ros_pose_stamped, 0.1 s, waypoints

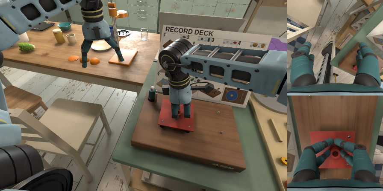R 459 52 94, 6 -25 -97, -98 -21 0, 0, tips 19 -10 127, 19 5 125, -19 20 131, -19 -19 131. L 468 380 214, -1 0 -100, 71 -70 -1, 112, tips 19 66 131, 19 -66 131, -19 -66 131, -19 66 131. Base. Camera 126 39 492, 62 31 -72, 45 -89 0
right_pose: {position: {x: 0.4586, y: 0.0523, z: 0.0940}, orientation: {x: 0.772, y: -0.621, z: 0.104, w: 0.081}}
right_gripper: {position: 0.0000}
right_thumb: {thumb_x: 0.0186, thumb_y: -0.0102, thumb_z: 0.1274}
right_index: {index_x: 0.0186, index_y: 0.0053, index_z: 0.1254}
right_middle: {middle_x: -0.0186, middle_y: 0.0198, middle_z: 0.1306}
right_ring: {ring_x: -0.0186, ring_y: -0.0188, ring_z: 0.1307}
left_pose: {position: {x: 0.4682, y: 0.3798, z: 0.2143}, orientation: {x: -0.923, y: -0.385, z: 0.002, w: 0.003}}
left_gripper: {position: 0.1117}
left_thumb: {thumb_x: 0.0186, thumb_y: 0.0661, thumb_z: 0.1310}
left_index: {index_x: 0.0186, index_y: -0.0661, index_z: 0.1310}
left_middle: {middle_x: -0.0186, middle_y: -0.0661, middle_z: 0.1310}
left_ring: {ring_x: -0.0186, ring_y: 0.0661, ring_z: 0.1310}
base: {forward: 0.0000, left: 0.0000, turn_left: 0.000}

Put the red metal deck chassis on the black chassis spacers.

right_pose: {position: {x: 0.4586, y: 0.0523, z: 0.0860}, orientation: {x: 0.770, y: -0.624, z: 0.100, w: 0.082}}
right_thumb: {thumb_x: 0.0186, thumb_y: -0.0095, thumb_z: 0.1268}
right_index: {index_x: 0.0186, index_y: 0.0040, index_z: 0.1249}
right_middle: {middle_x: -0.0186, middle_y: 0.0042, middle_z: 0.1249}
right_ring: {ring_x: -0.0186, ring_y: -0.0029, ring_z: 0.1250}
left_pose: {position: {x: 0.4678, y: 0.3795, z: 0.2146}, orientation: {x: -0.925, y: -0.379, z: 0.001, w: -0.002}}
left_index: {index_x: 0.0186, index_y: -0.0662, index_z: 0.1310}
base: {forward: 0.0001, left: 0.0008, turn_left: 0.000}
